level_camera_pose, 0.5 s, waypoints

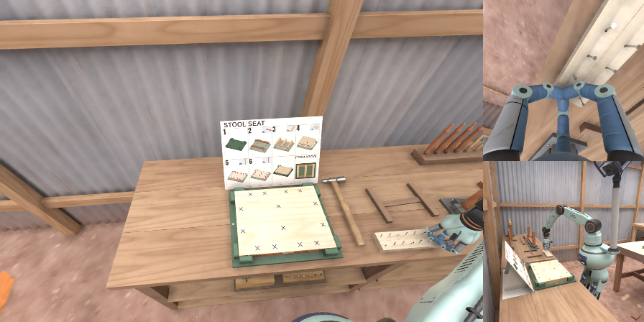R 707 759 293, 0 100 0, -8 0 100, 0, tips 0 -6 132, 6 2 132, -7 3 132. Base. Head -5 48. Camera 1563, 0 74 67, 100 0 0
R677690323500600500492500600000t500500500i500500500m500500500 B500500500 E500500

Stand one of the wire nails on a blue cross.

R677686323500600500492500600016t500516485i477488474m522488475
